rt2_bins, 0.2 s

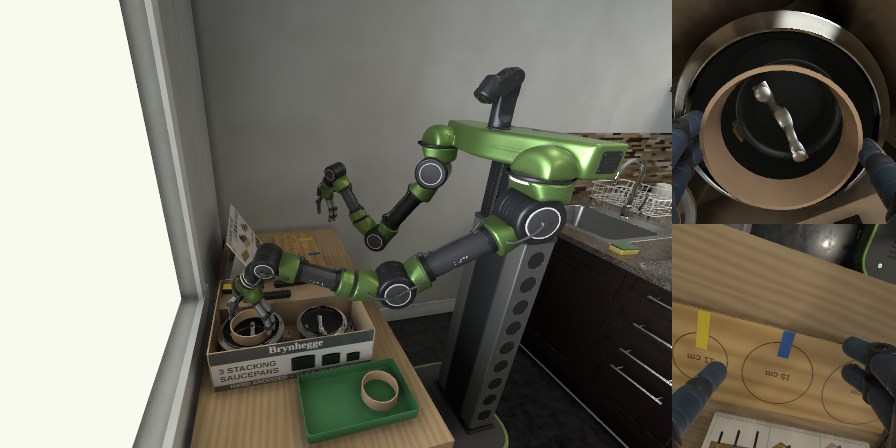R 419 -558 212, 0 0 -100, -38 93 0, 90, tips 0 -54 145, 12 53 147, -12 53 147. L 777 36 132, 0 0 -100, 82 -57 0, 115, tips 0 65 146, 12 -67 147, -12 -67 147. Base. Camera 730 784 768, -24 -88 -40, -97 25 3

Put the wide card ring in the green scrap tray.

0 128 128 128 128 128 128 73 128 128 128 128 128 128 128 128 128 129 128 129 128 128 128 59 128 120 130 128 132 129 128 133 129 128 128 128
